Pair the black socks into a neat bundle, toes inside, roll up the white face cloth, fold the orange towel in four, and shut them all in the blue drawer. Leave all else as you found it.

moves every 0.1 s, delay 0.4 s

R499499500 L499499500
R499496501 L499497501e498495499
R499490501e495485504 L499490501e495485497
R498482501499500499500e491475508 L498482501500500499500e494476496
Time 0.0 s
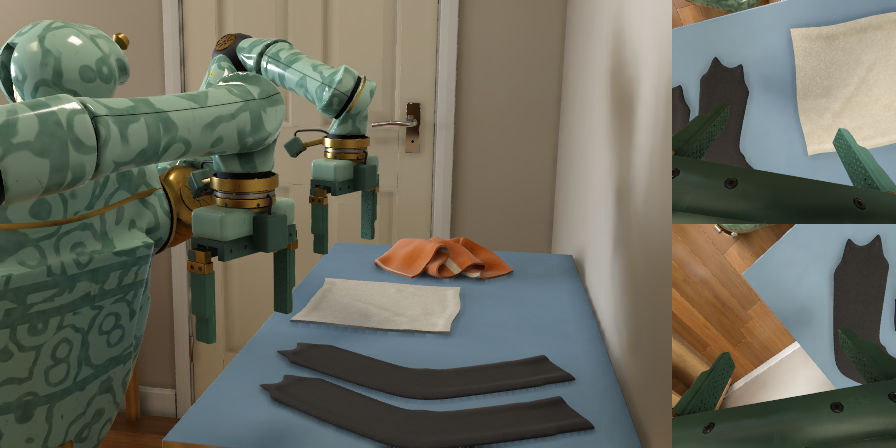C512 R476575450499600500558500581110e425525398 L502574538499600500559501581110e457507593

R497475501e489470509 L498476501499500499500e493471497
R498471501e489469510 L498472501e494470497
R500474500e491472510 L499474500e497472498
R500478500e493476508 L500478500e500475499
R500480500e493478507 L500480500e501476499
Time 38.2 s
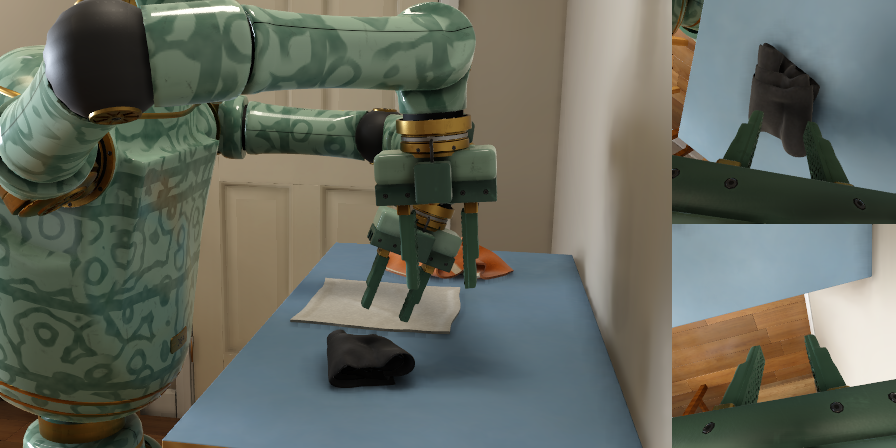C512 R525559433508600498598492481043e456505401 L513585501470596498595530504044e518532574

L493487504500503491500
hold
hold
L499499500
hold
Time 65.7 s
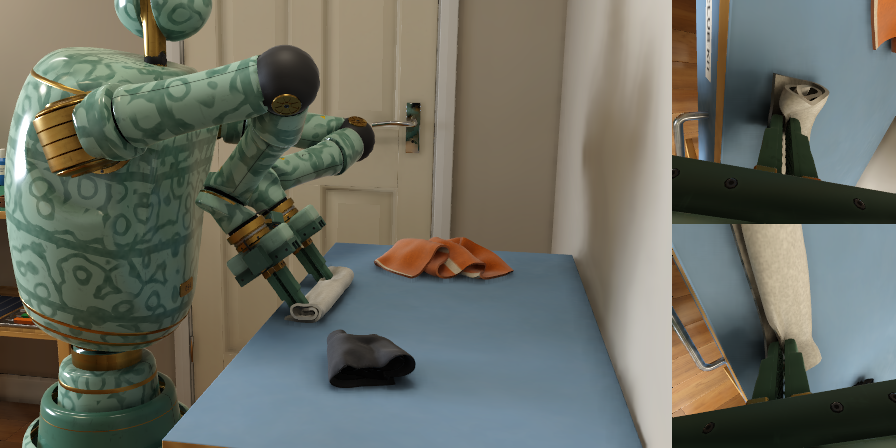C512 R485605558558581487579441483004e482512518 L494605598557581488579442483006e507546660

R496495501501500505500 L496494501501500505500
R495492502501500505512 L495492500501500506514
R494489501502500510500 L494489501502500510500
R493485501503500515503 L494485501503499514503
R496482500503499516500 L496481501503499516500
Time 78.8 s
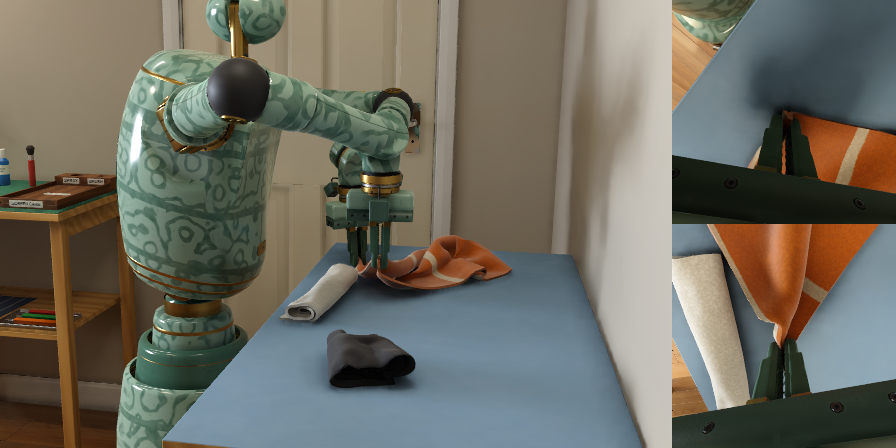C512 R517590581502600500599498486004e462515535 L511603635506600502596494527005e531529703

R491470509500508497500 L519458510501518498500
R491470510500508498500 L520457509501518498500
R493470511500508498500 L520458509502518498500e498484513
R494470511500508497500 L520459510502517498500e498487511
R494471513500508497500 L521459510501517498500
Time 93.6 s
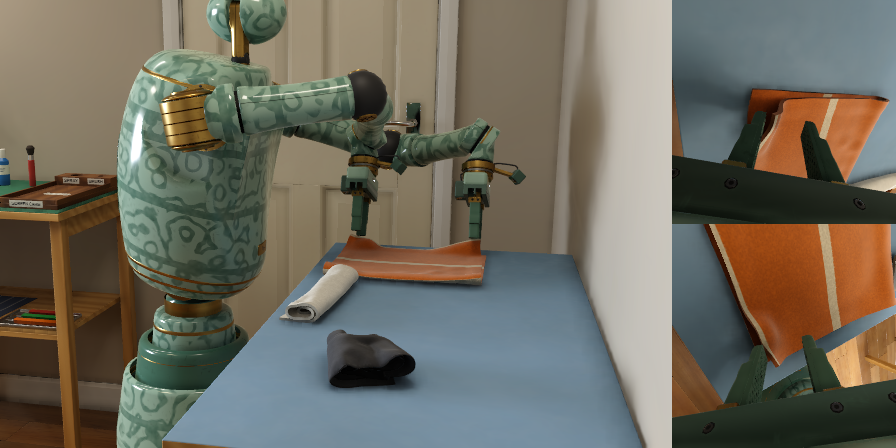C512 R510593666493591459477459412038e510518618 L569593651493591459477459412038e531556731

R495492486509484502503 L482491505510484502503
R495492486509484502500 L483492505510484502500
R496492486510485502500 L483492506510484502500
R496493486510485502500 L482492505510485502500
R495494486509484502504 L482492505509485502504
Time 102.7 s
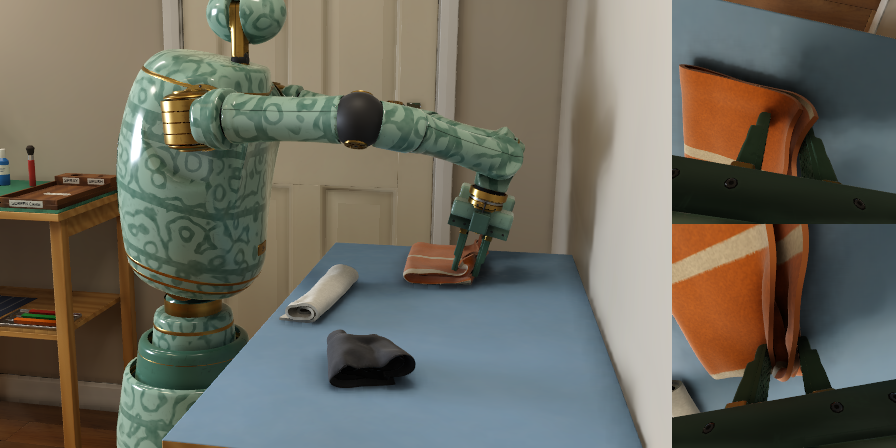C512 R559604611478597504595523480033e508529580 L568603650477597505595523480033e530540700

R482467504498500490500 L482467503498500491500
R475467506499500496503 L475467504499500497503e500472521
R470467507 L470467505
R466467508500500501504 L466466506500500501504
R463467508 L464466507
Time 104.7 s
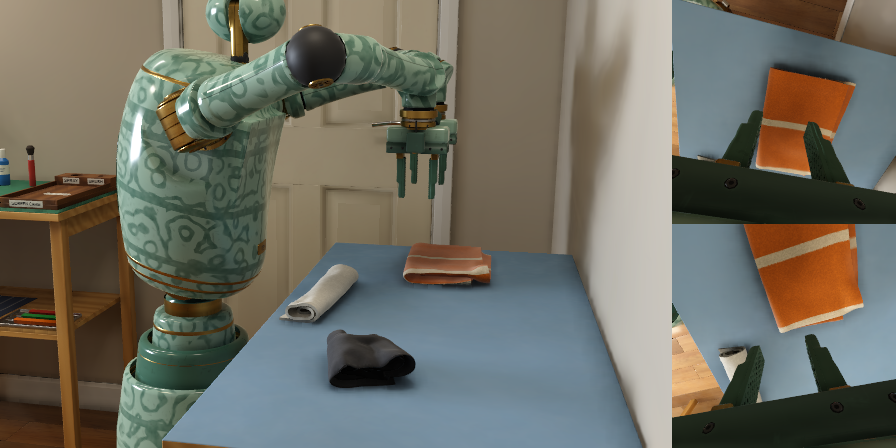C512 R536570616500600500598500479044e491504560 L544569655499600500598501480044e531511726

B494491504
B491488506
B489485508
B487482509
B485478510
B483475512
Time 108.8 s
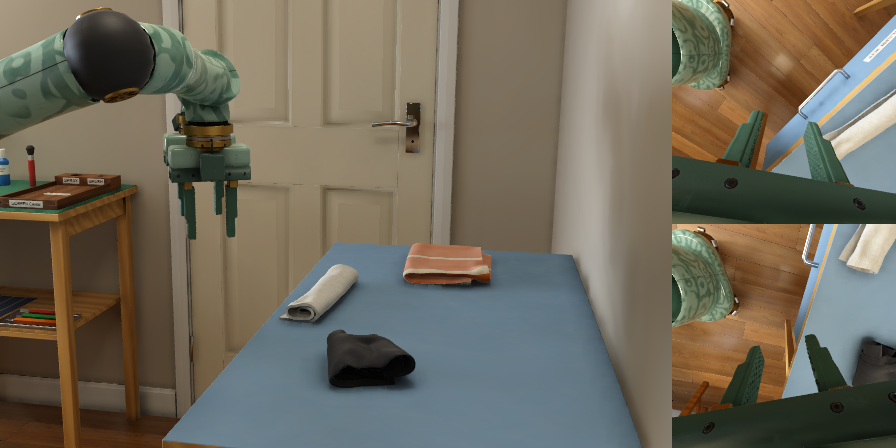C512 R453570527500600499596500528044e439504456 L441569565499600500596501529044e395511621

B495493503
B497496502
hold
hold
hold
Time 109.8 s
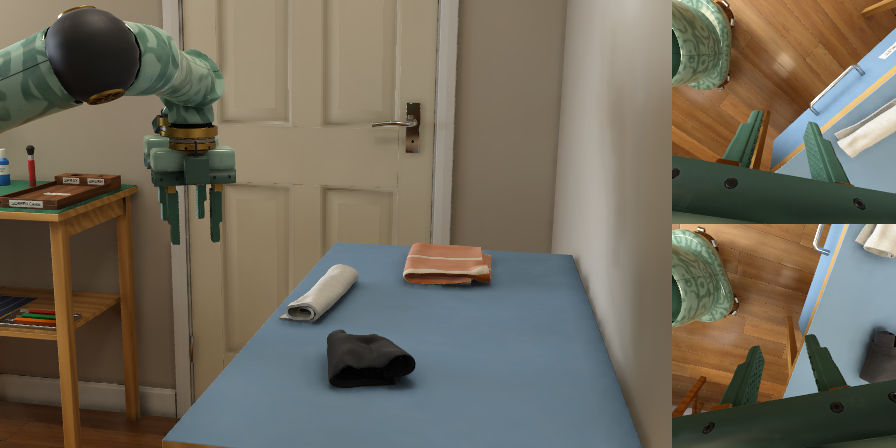C512 R449570521500600499595500531044e438504450 L437569559499600500595501532044e390511614

L505525514499509485500
L505525514499509485500
L504526514499509485500
L504526513499509485500
L505526513499509485500
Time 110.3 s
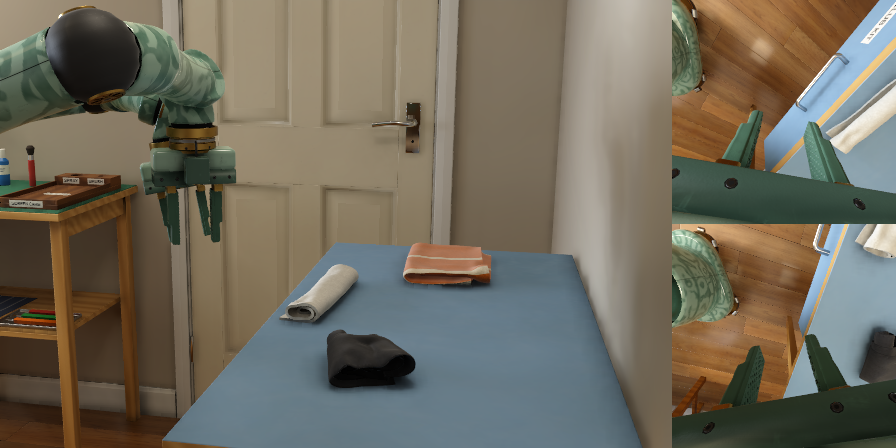C512 R449570521500600499595500531044e438504450 L440580565522598497596479518044e384524627

L507526512499509485500
L509530511499509485500
L511534511499509485500
L513536510499509485500
L514537508499509485500
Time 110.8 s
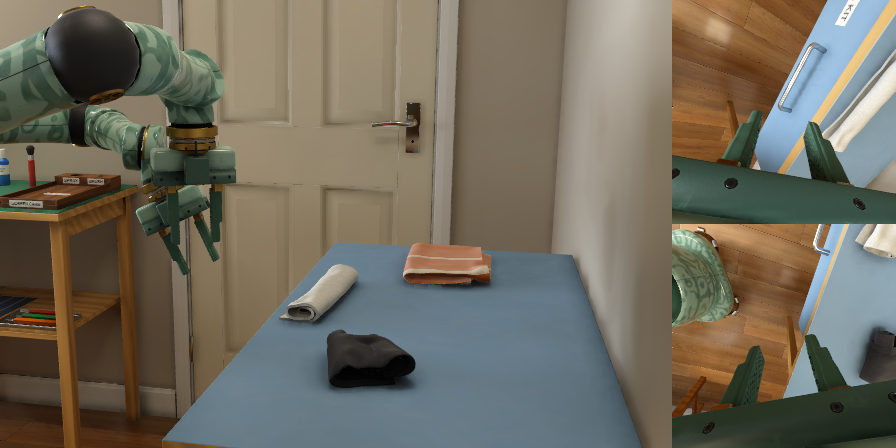C512 R449570521500600499595500531044e438504450 L443595572547588488588453503044e372542638

L515538507499509485500
L515536507499508486500
L509522504499505491500
L502508502500502496500
hold
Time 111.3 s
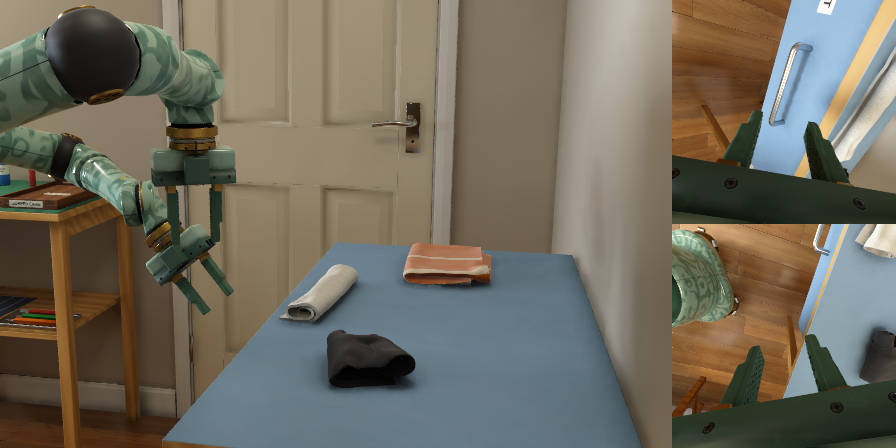C512 R449570521500600499595500531044e438504450 L450613577566572476572431491044e362559639

hold
hold
hold
hold
L501500499
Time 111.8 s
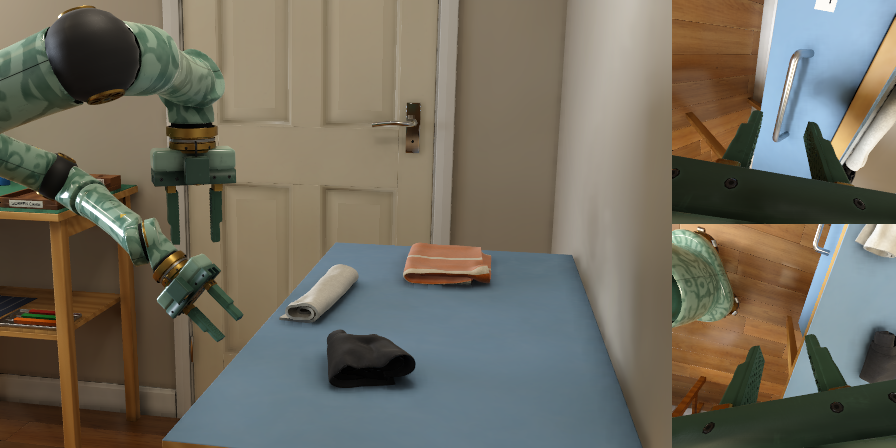C512 R449570521500600499595500531044e438504450 L453621578572564472563423487044e360564638

hold
L500499500
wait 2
L511510496
L523520491500500500497
L528524488
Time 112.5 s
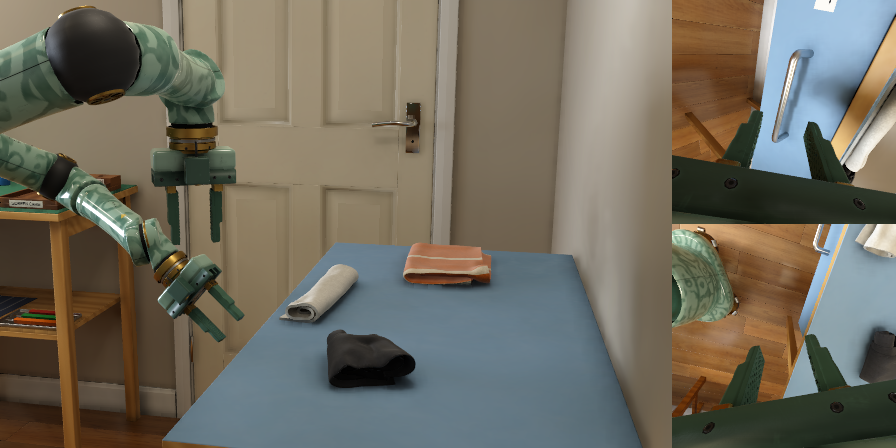C512 R449570521500600499595500531044e438504450 L453621578572564472563423487044e360564638

L527523489
L523520490
L520517492500500500497
L518516493
L516514493
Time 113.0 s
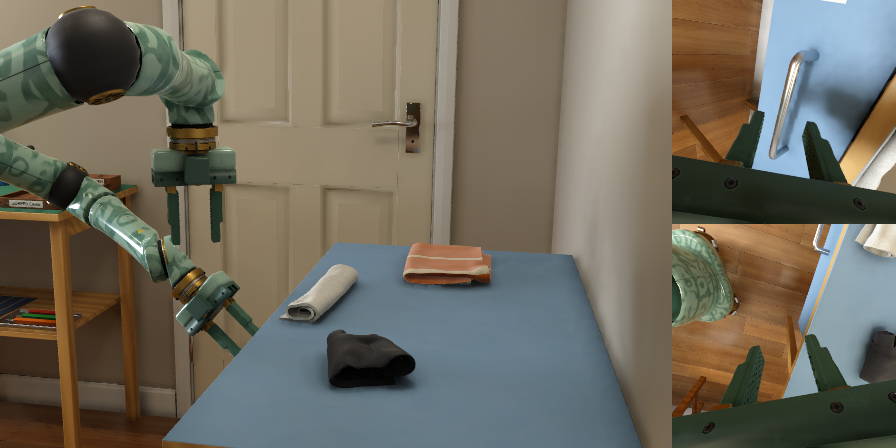C512 R449570521500600499595500531044e438504450 L465631574572564471563423487041e370568629

L509507495
hold
L500500500
L500500500500500500462
hold
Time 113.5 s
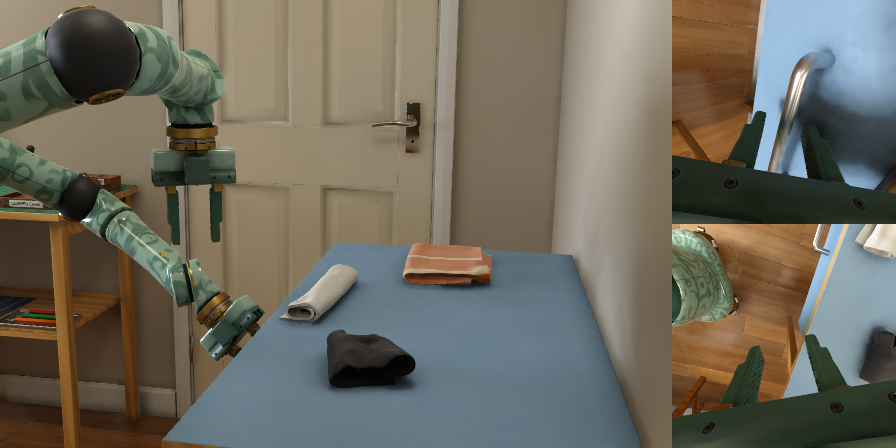C512 R449570521500600499595500531044e438504450 L473638570572564471563423487038e377571620

hold
hold
hold
hold
L496499500
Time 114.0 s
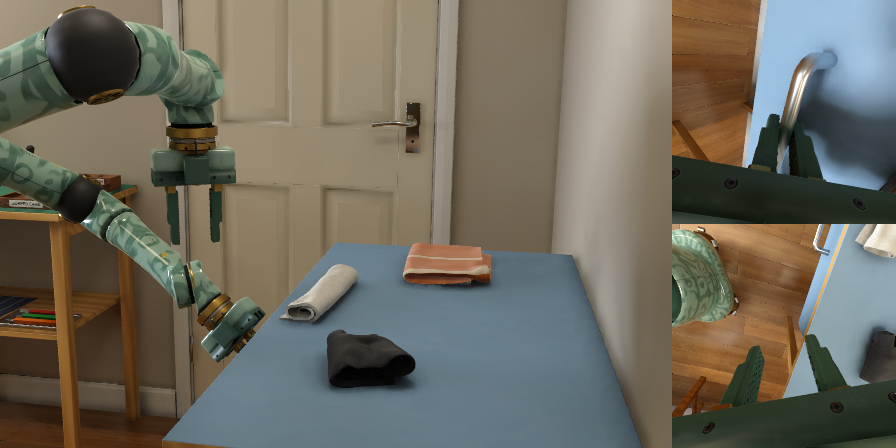C512 R449570521500600499595500531044e438504450 L473639571572564471563424488012e378571619

L487500502
L473500504
L460500507
L452501508
L449501508
L448501509
L449502508
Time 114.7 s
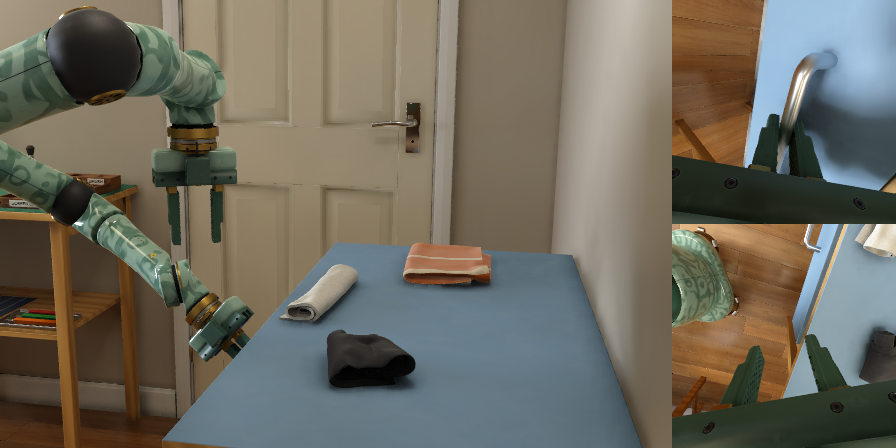C512 R450570521500600499595500531044e438504450 L463638573572564472563423488012e368574626

L449502508
L448502509
L448502509
L448502509501501501500
L452502508
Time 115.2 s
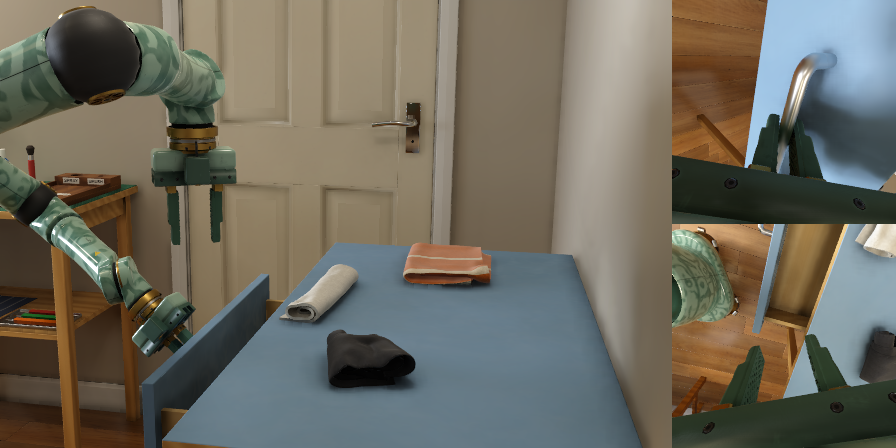C512 R449570521500600499595500531044e438504450 L437638578573563472563423489012e345577637

L459502507
L467502505
L474502504
L481502502
hold
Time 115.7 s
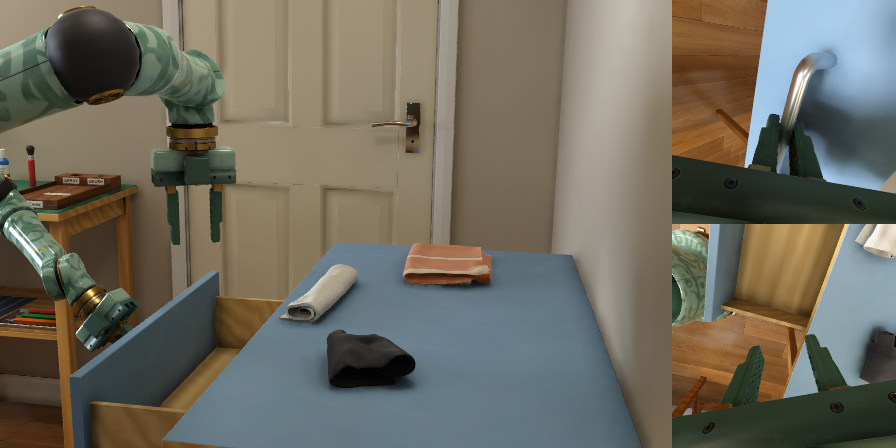C512 R449570521500600499595500531044e438504450 L411638583573563472563423489012e323572643

hold
L498502499
L498502499501501501500
hold
hold
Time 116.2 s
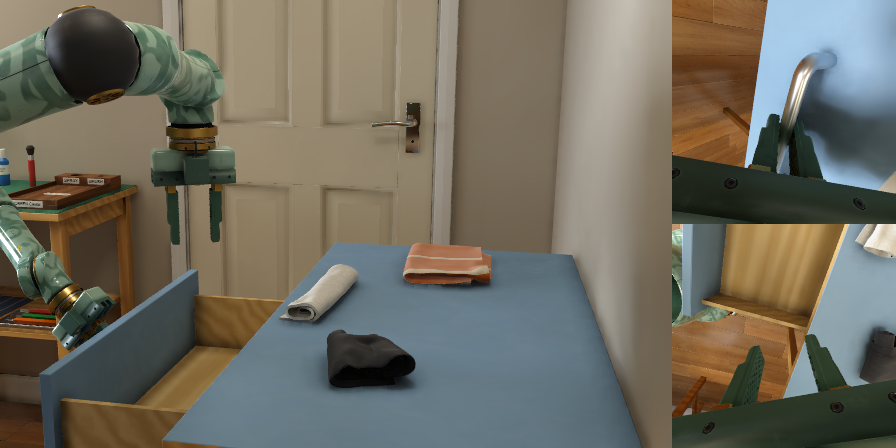C512 R449570521500600499595500531044e438504450 L404638585572563472563423489012e317569644

L498501500501501501510
L497500500501501501525
L498498500
L496496501501500500503
L487486505
L480474510499501499500
L488464512497503496500
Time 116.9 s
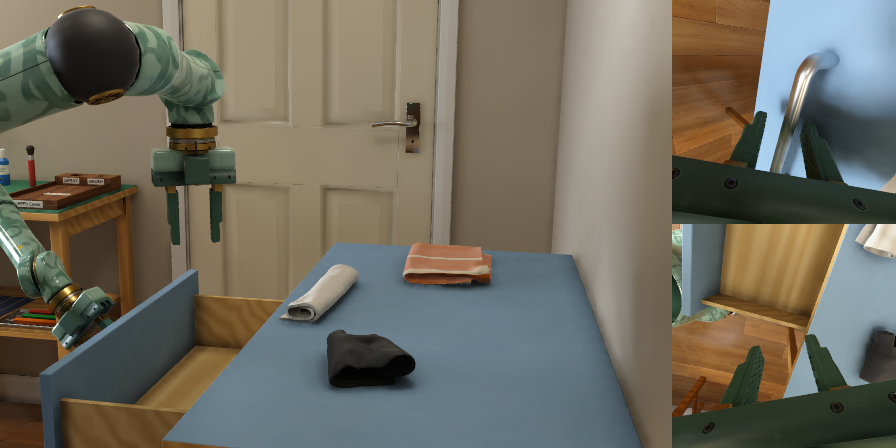C512 R449570521500600499595500531044e438504450 L403638585572564472564424488037e317569644

L502458513496505493500
L513454513495506490500
R500500500500500500503 L517453513495505490503
R503500500 L517457511496503494500
R507500500500499499508 L518463510497500499505
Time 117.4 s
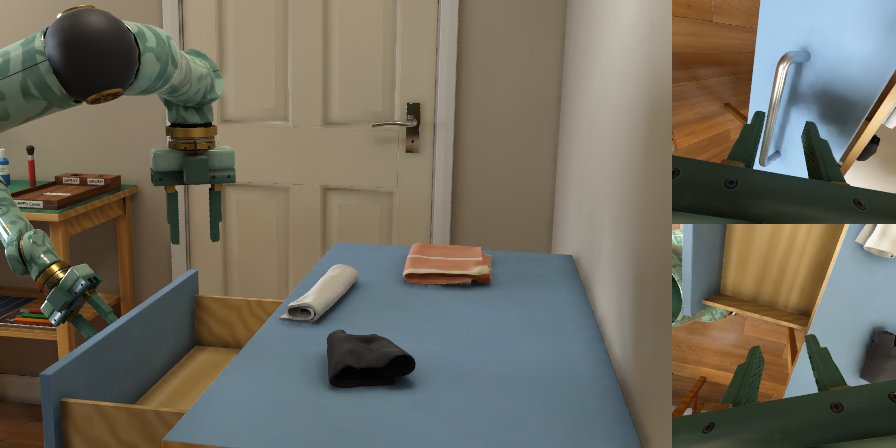C512 R449569521500600499595500531044e438504450 L398624590574559468559420488040e310555649

R512502500500498499500 L516473509499496505500
R515502501500498499507 L512482507501494510505
R518502501501497499500 L511486505501492514500
R519503501501497499507 L512486503501491515505
R520503501500497498500 L512485504502491516500e525500503
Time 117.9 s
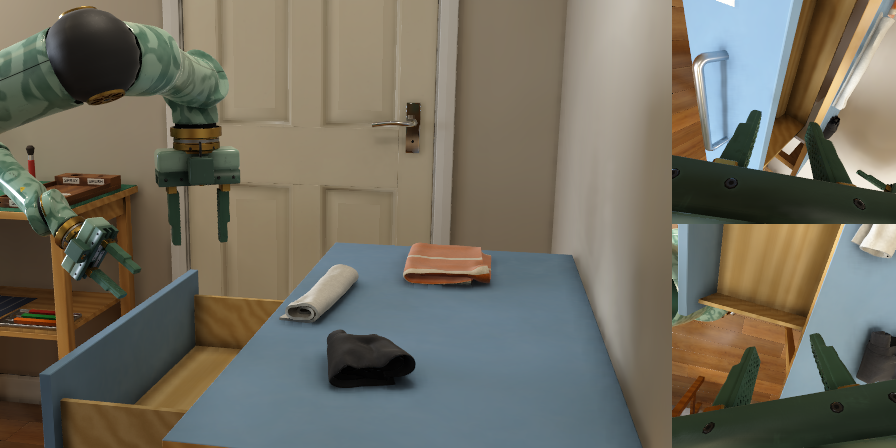C512 R452570522501600499595500532054e438505451 L407603596576553463554416491047e309543651

R520503501500497498507 L512485504502491516505
R520502501501498498500 L512485505502491515500
R519503501501498499507 L512485505502491515505
R519503501500497499500 L513485505502491516500
R520503501500497498507 L513485504502491516505
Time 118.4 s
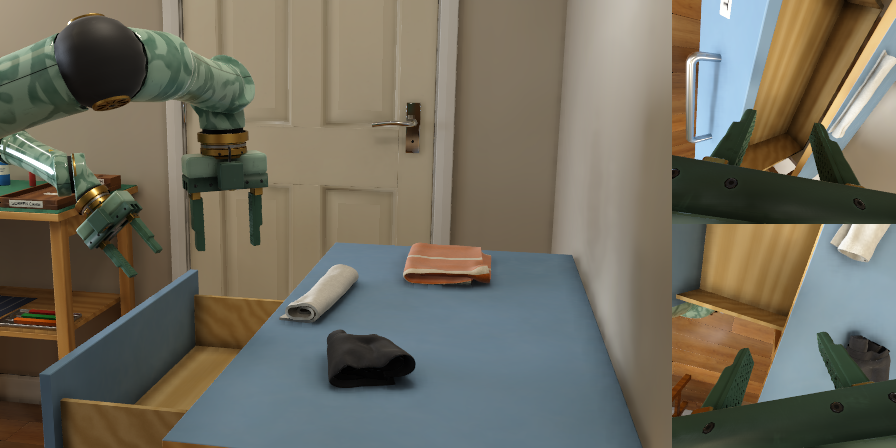C512 R463572522503600500593498538075e439506453 L414596599563574476576435498062e320543653

R520502501501497498500 L513485505502491516500
R519502501501497498507 L513485505502491516506
R519503501 L513485505503491515500
R520503501500498499507 L513485505503491515505
R520502501500497498500 L512485505502491515500
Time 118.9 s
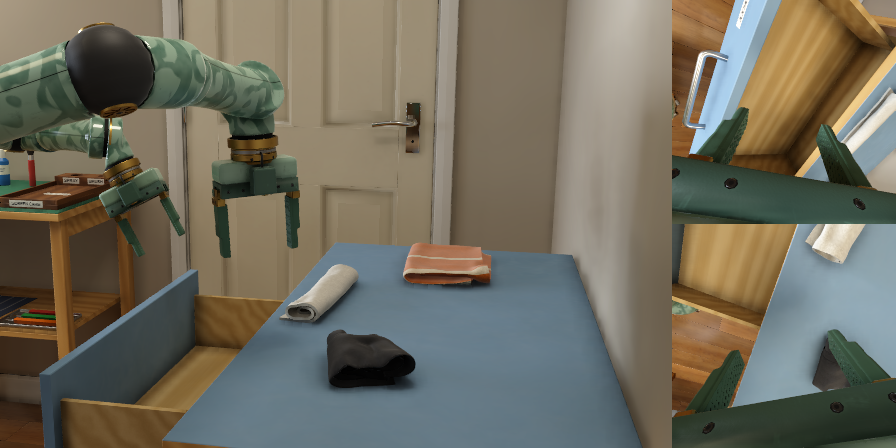C512 R474573523505600501591495542089e440509457 L421588602542590488591459510072e340541652

R519502501501497498507 L512485505502491515505
R519502501501497498500 L512485505503491516500
R520502501 L513485504503492515500
R514502501500498499500 L509489503502494510500
R505501500500499499500 L503495501
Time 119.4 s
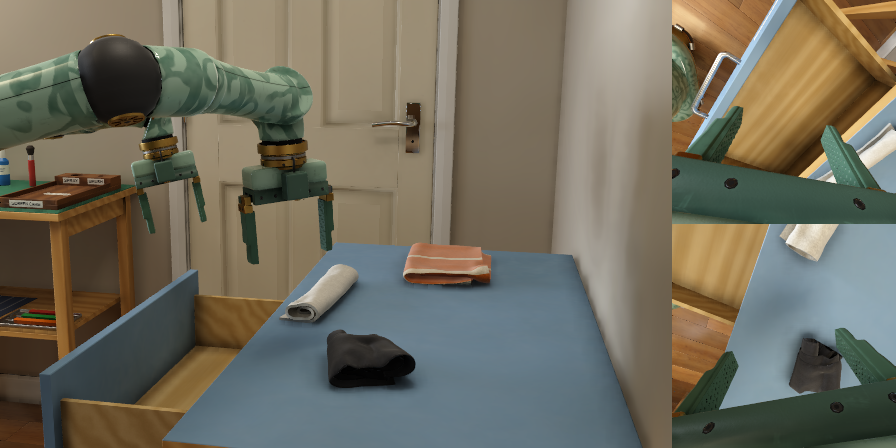C512 R485575524507600502588493546110e441512462 L428580605515599497596486524088e359533646

hold
L499499500500500500500
R499499500
hold
hold
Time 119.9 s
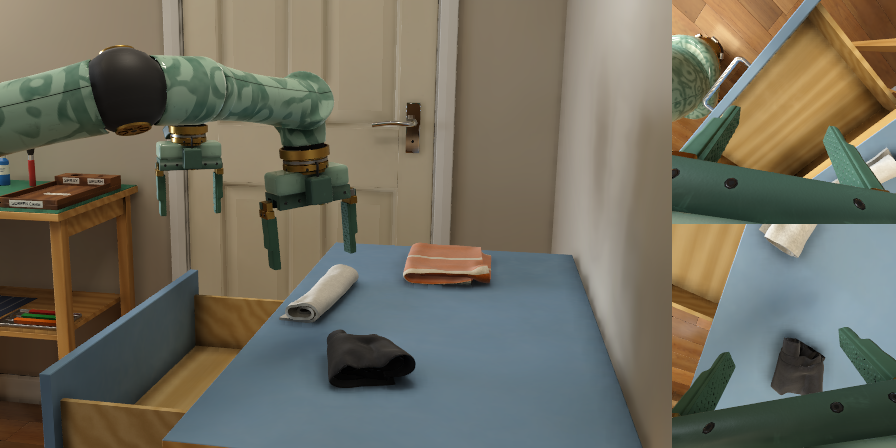C512 R491576524508600503587492549110e442513465 L432576606500600501595500533088e368526641

B501501499
B502504495
B505507490
B507511486
B509515482
B512518477
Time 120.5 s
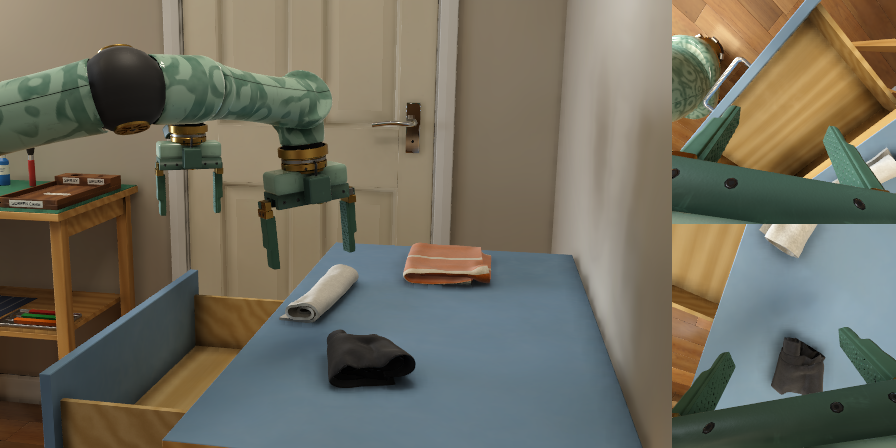C512 R491576524508600503587491549110e442513465 L432576606499600501595500532088e369526641

B514520473
B516523470
B518525467
B519527464
B520529462
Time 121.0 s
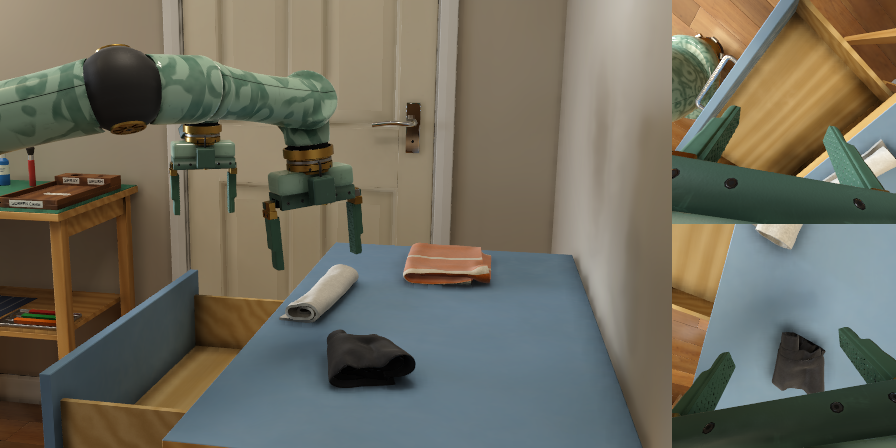C512 R493576521509600502590491542110e441513466 L441576607499600501597500526088e382526647

B521530460
B521530459
B521531459
B522531460
B522531460
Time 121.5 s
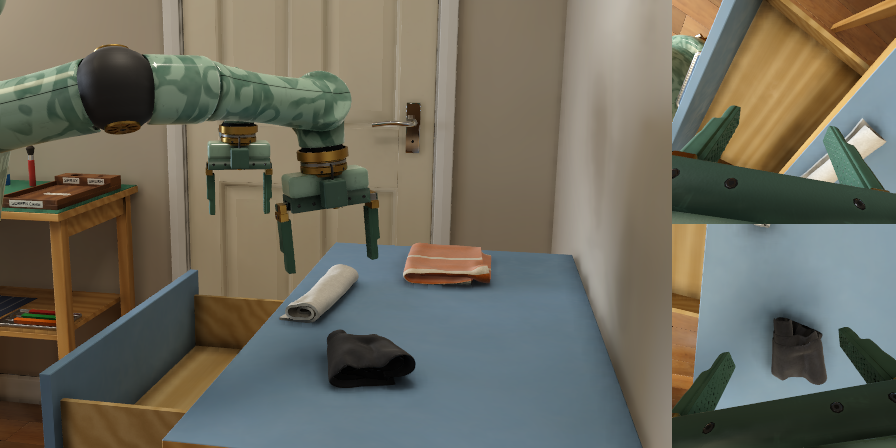C512 R499576515509600501595491530110e439513467 L458576607499600501599500513088e406526655

B520530461
B519528463
B519526465
B517524468
B515522471
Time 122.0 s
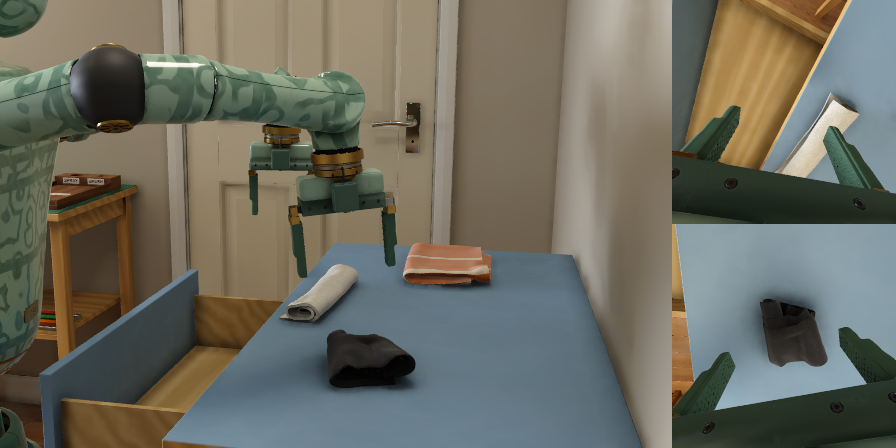C512 R504576508509600500598491515110e437513469 L478576605499600501600501497088e433526660

B513520474
B511517478
B509513483
B507510488
B504506492
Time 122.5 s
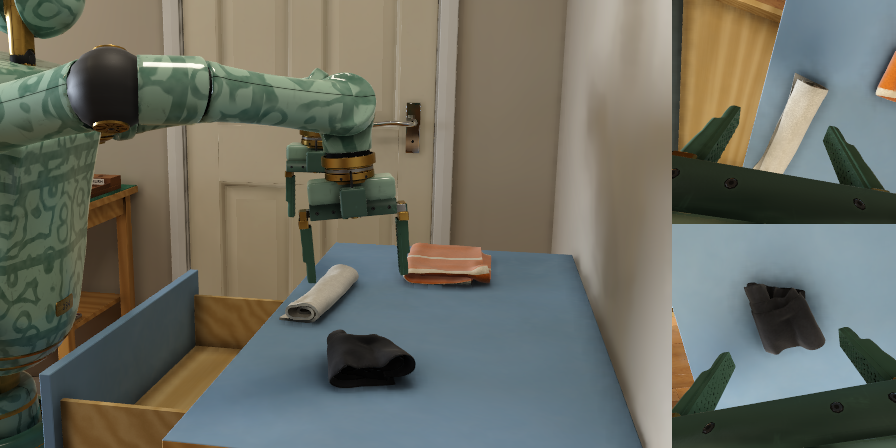C512 R507576501509600499600491503110e436513471 L493576600500600501599501485088e454526660

hold
hold
hold
hold
R500517504500493502500
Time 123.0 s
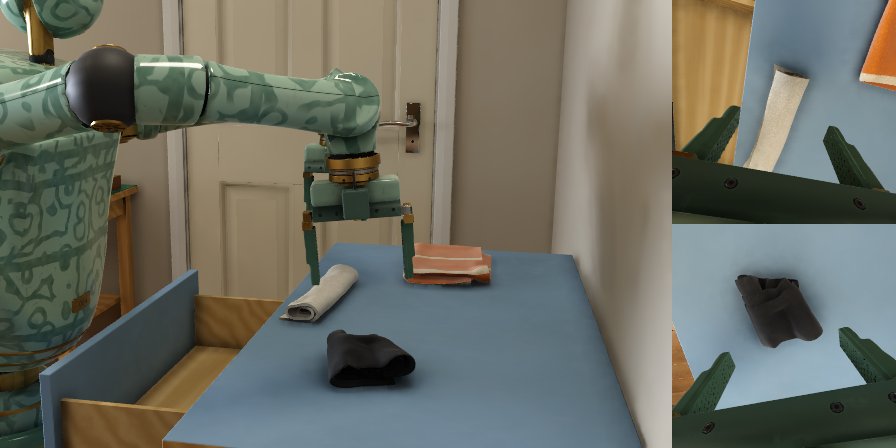C512 R508576498508600498600492498110e436513471 L499576598500600501598501480088e462526660

R501535508500486505500
R501543509500484506500
R501541509501484505500
R500536506501490503500
R500531502500497501491
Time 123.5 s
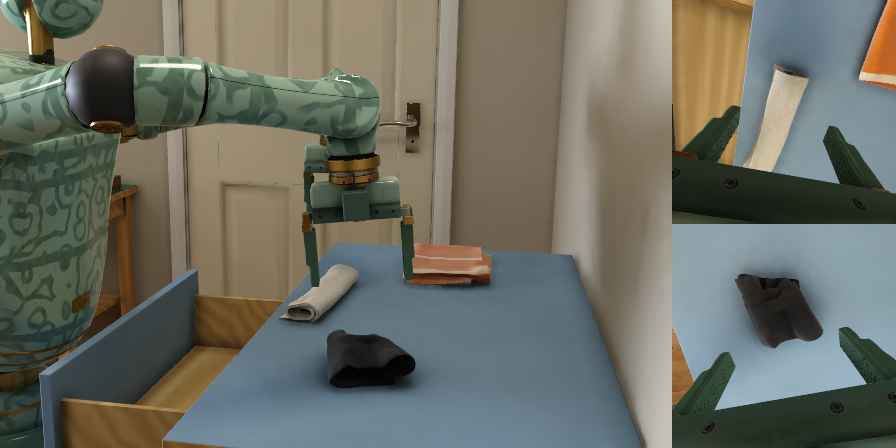C512 R508581499506600499600494505110e438518474 L498576598500600501598500480088e461526660

R500528500
R500524500
R499514500
R499504500
hold
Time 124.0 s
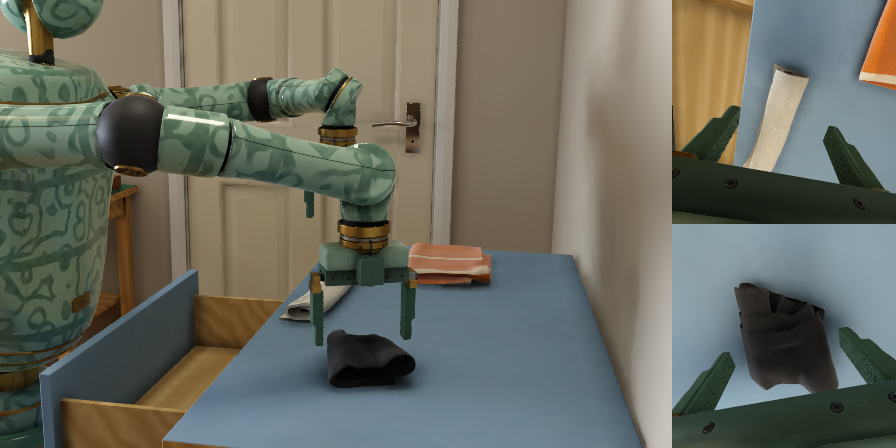C512 R508602502499600500597501523101e442530479 L499576598500600501598500480088e461526660

R500499500500500499460
R500500500500499500460
R499499500500500500490
R499499501500500500490
R500499500500500500490
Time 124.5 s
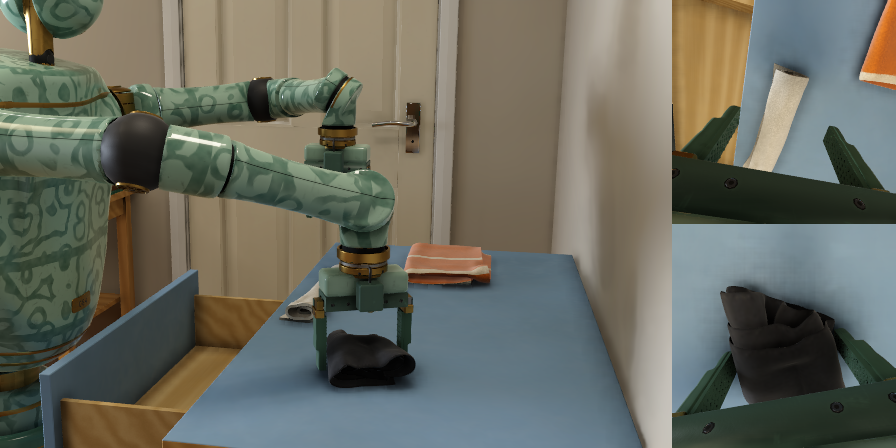C512 R508607502500600500597500523086e442532479 L498576598500600501598500480088e461526660

R499500500500500500490
R499500500500500500490
R500499500500500500490
R500499500500500500490
R500500500500500500490
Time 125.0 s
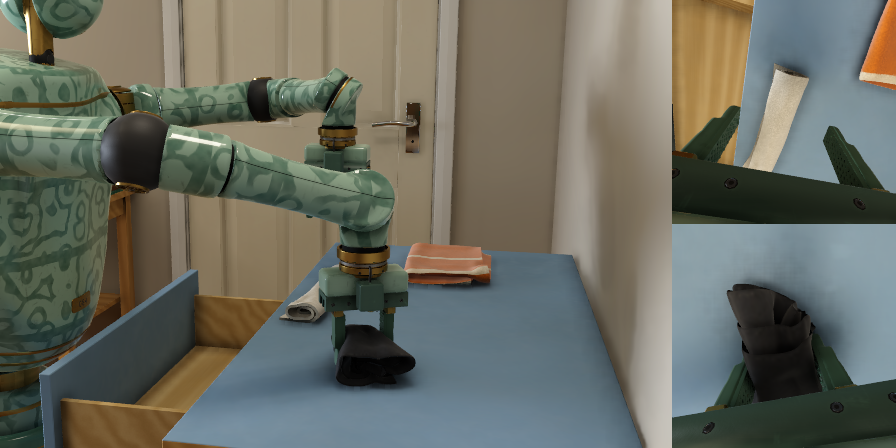C512 R508607502500600500597500523042e442532479 L498576598500600501598500480088e461526660

R499500500500500500490
R499500500500500500490
R500500499500500499490
R500501500500500499490
R499501500500500500490
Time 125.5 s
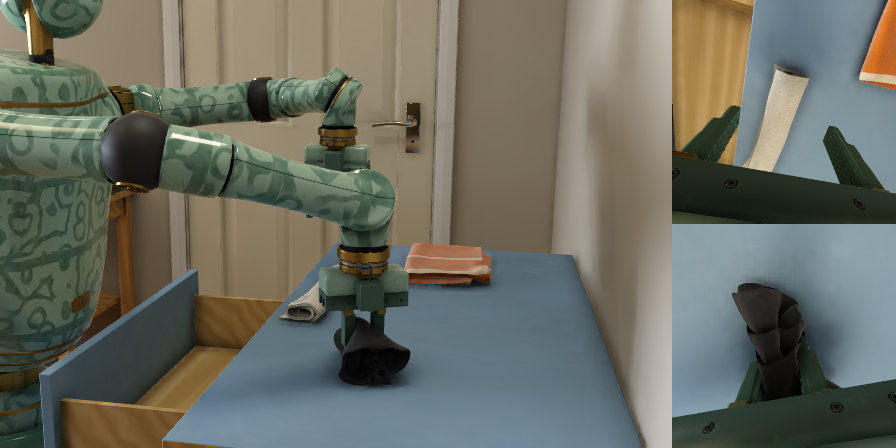C512 R508607502500600500597500523025e442532480 L498576598500600501598500480088e461526660

R499501500500500500490
R500501500500500500490
R500501500500501500490
R499501500
hold
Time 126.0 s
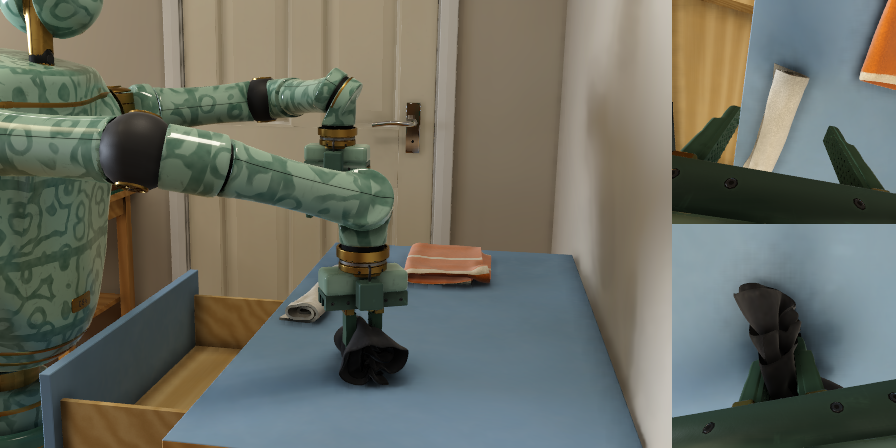C512 R508607502500600500597500524020e442532479 L498576598500600501598500480088e461526660

R499499500
R492486501
R483471504
R475467508500501500500
R470472513500503500500
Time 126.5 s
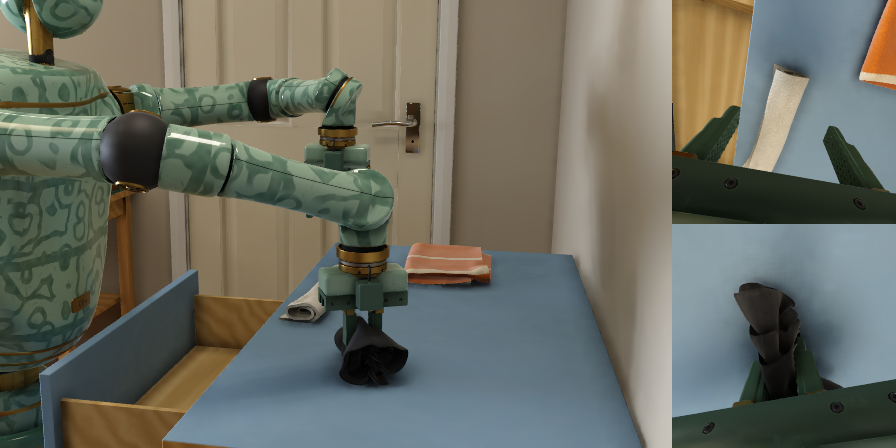C512 R508606502500600500597500523019e442532479 L498576598500600501598500480088e461526660

R465484519500507500500
R460493524500510500500
R456499527501512499500
R454501528501512499500
R454501529501512499500
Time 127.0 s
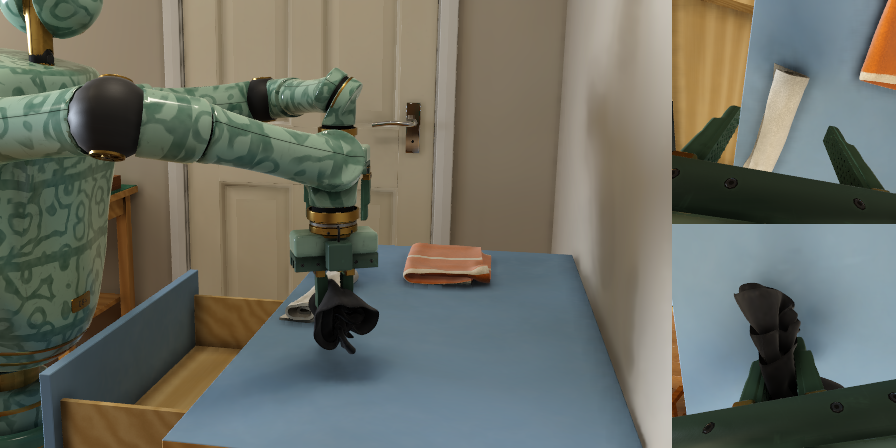C512 R495594508502600500598499518019e435520468 L498576598500600501598500480088e461526660

R454502529500512499500
R454502529500513498500
R455503529501513498500
R459509525501511499500
R465518520500509500500
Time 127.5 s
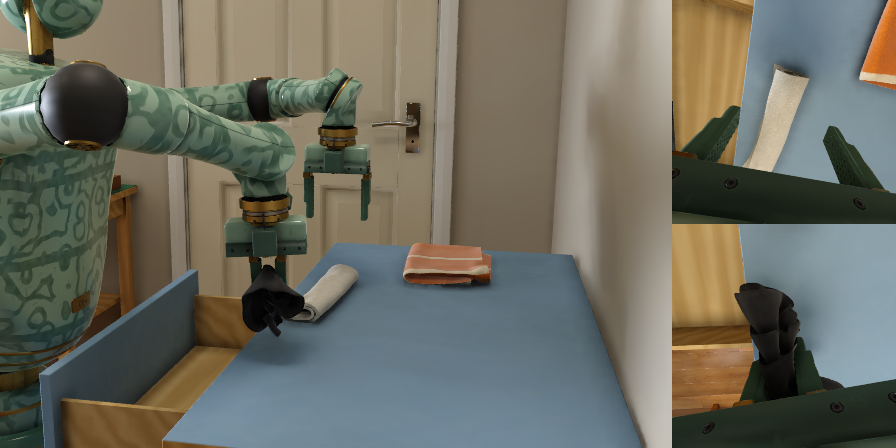C512 R471594522504600499600496498019e432517463 L499576598500600501598501480088e461526660

R474531514500506500500
R482542508
R487547504
R491549502
R494547501
